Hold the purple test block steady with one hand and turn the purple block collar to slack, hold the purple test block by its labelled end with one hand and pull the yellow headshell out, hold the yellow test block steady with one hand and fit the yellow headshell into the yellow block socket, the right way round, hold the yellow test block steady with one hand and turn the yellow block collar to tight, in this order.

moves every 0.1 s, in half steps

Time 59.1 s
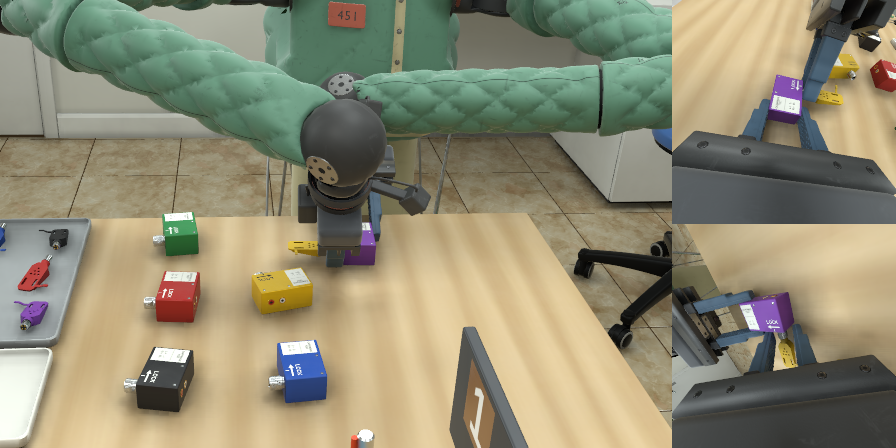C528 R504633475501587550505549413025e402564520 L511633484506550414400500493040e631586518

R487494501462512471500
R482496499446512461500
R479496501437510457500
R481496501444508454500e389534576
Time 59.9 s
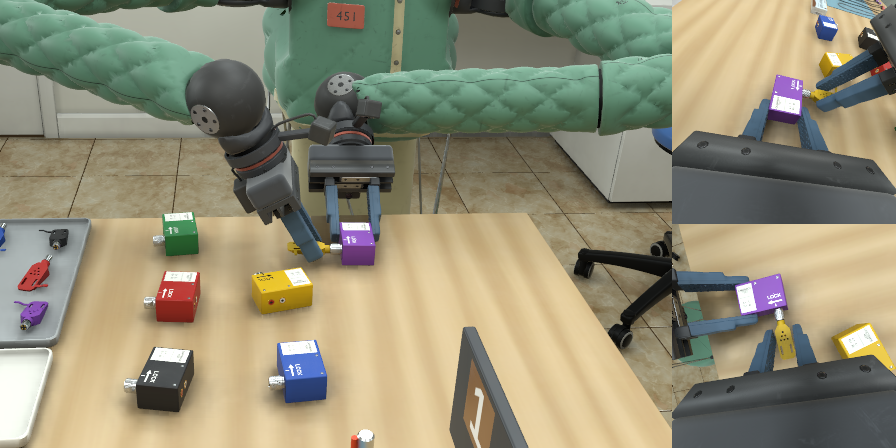C528 R498633474549587503506500400025e367573542 L511633484506550414400500493040e631586518

hold
hold
hold
R502498501 L499496502
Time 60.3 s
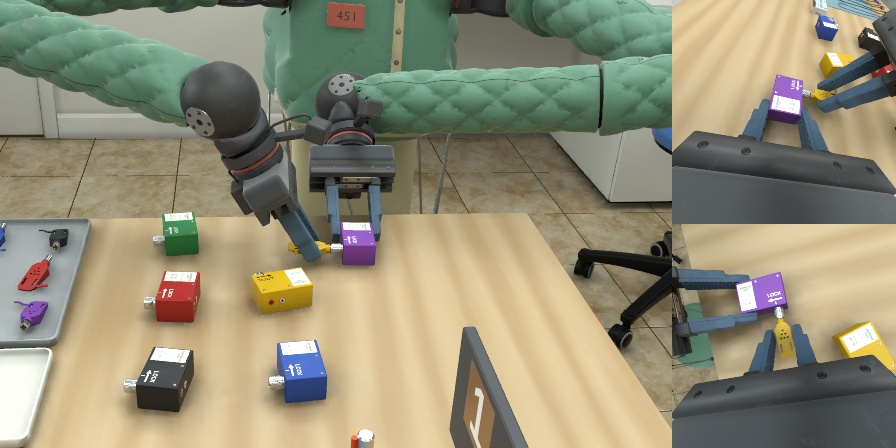C528 R498633475550587503506500400025e366574543 L511633484506550414400500493040e631586518

R499498502500500500475
R499498504
R499498504
hold
R499498502
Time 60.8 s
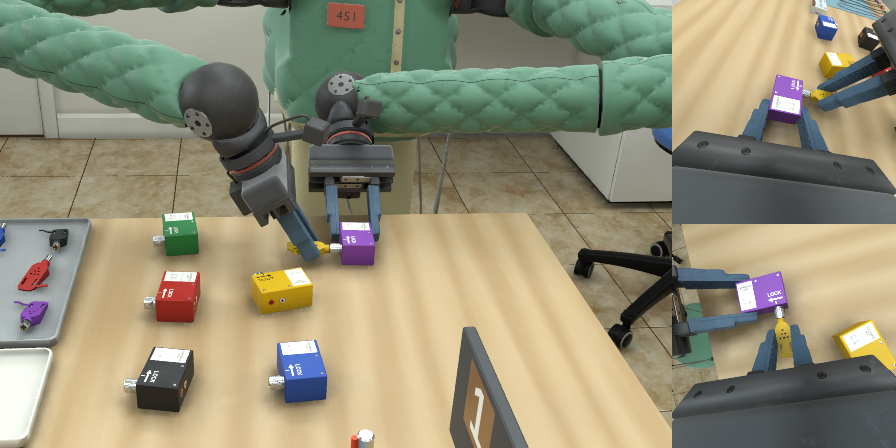C528 R498633475550587503506500400019e366575544 L511633484506550414400500493040e631586518

R498496501499500502500
R493496502501502504500
R491496502
R489498501499500502500
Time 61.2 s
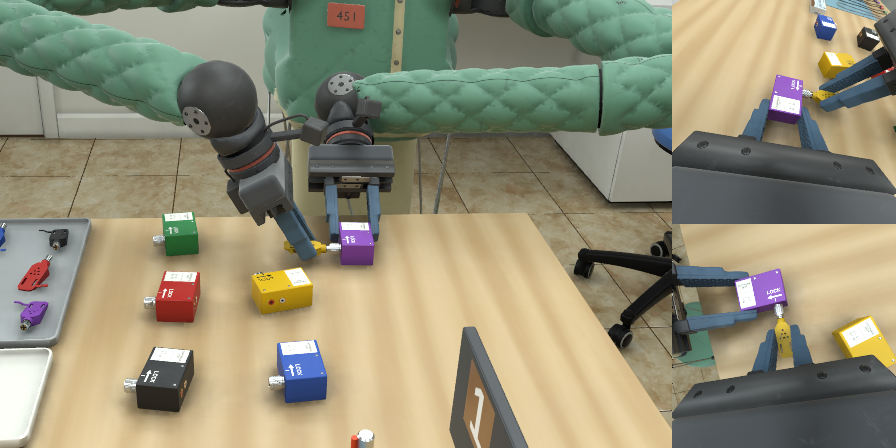C528 R497633475549587503505500400019e366574544 L511633484506550414400500493040e631586518

R489498501
R489498501
R489496501
R494496500
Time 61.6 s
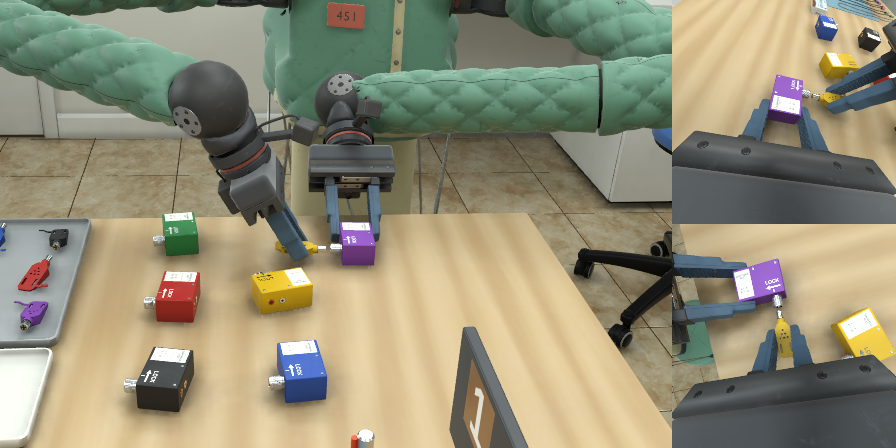C528 R494633475549587503506500400019e364574545 L511633484506550414400500493040e631586518

R498496501
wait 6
R499496502
hold
hold
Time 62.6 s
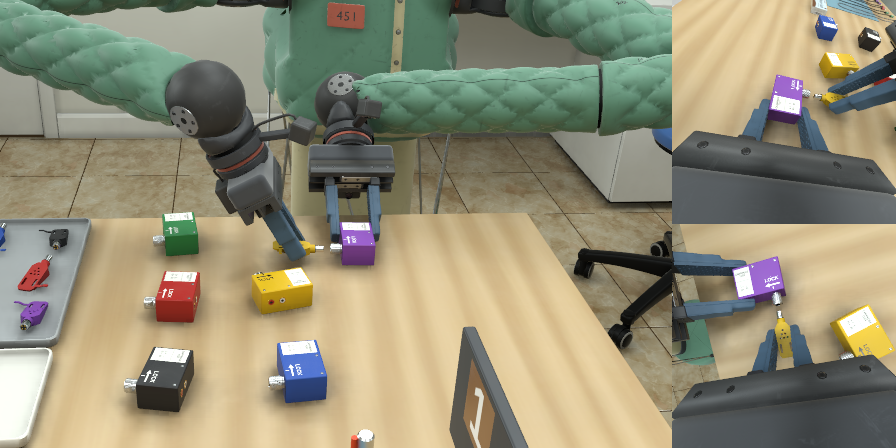C528 R493633474549587503506500400019e364575546 L511633484506550414400500493040e631587518

hold
L501496502500500500527
hold
hold
hold
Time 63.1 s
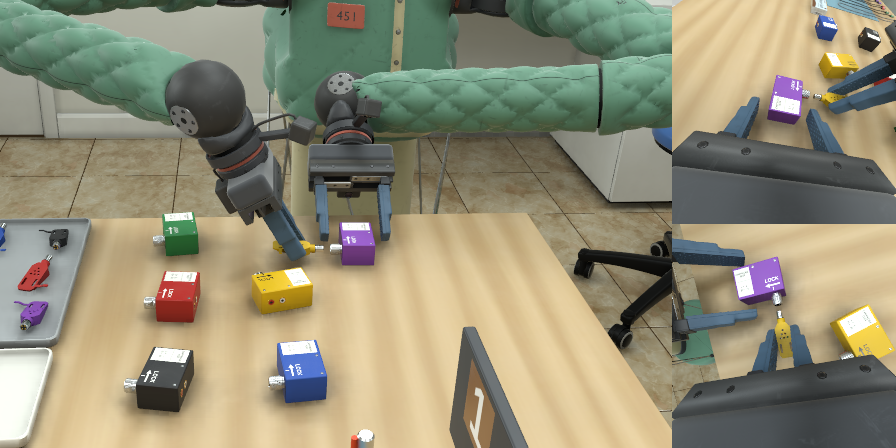C528 R493633475549587503506500400019e364575546 L511633484506550414400500493067e631586518

hold
hold
R501492502 L501494502e498494499
R501484502 L501486502e501476498
R500462500500502500500e505504495 L499462504500502500500e497442497
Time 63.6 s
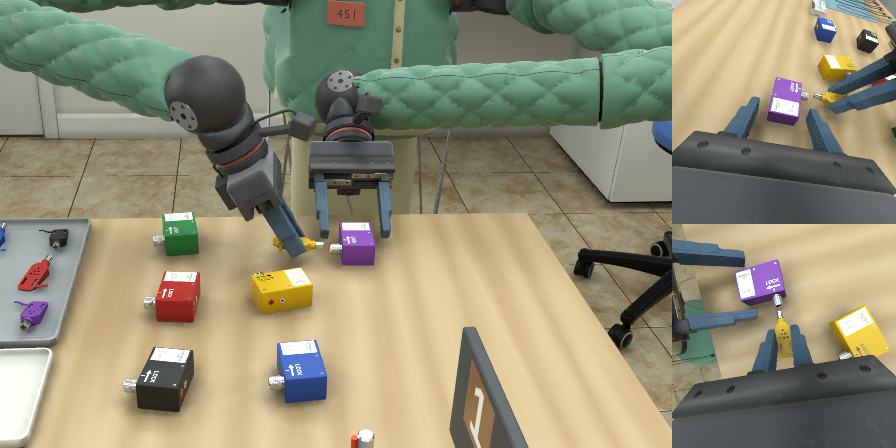C528 R493631475549587503505500400019e364573546 L511631484506550414400500493067e631584518

R496436499500504500500e502484499 L498432506500504500500e501430502
R486408496498518499500e493458513 L493402502500520500500e531428514
R473396499498546499500e475446531 L490388497500546500500e577432539
R461410498498566499500e468454543 L487402480499568502500e609452556
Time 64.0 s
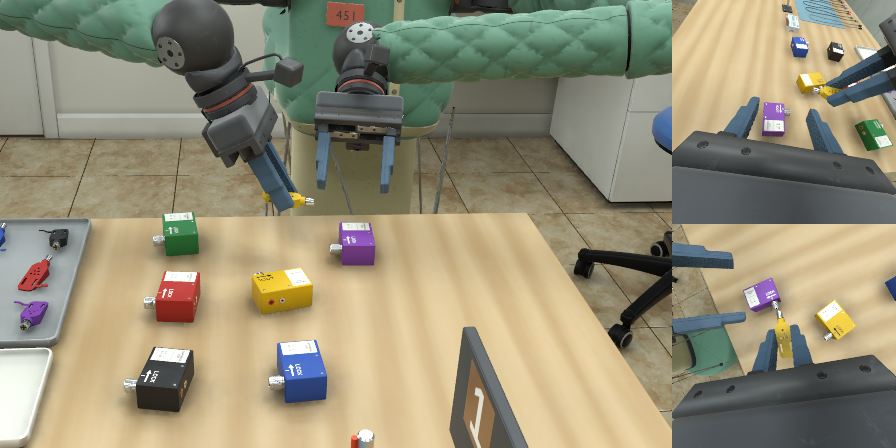C528 R490616473549587495490499401019e361566550 L509615484493550414400501509067e637568521

R455440490498574499500e471464540 L481436456499576502500e605476558
R456476480498574499500e480476528 L475476431500576500500e589522548
R460504477498574501500 L471506420500576500500e566578532
R468522479498572501500 L474526419500574500500e544574522
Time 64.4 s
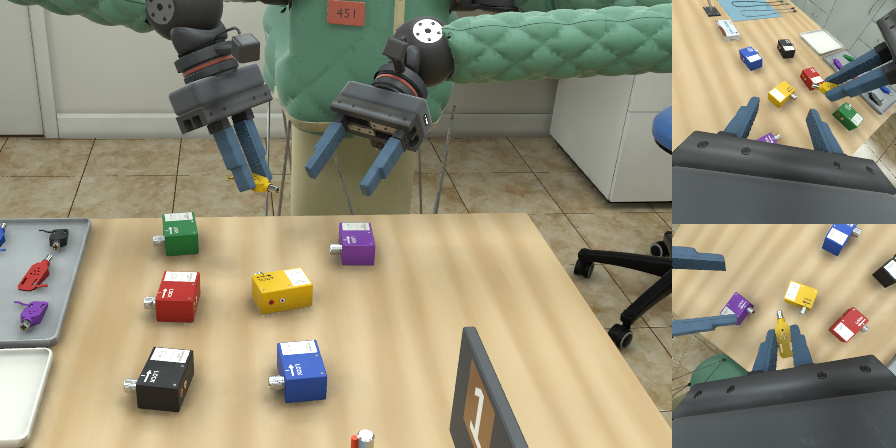C528 R480610470537587467436498423019e355559558 L503609470447551433422501562067e655570531

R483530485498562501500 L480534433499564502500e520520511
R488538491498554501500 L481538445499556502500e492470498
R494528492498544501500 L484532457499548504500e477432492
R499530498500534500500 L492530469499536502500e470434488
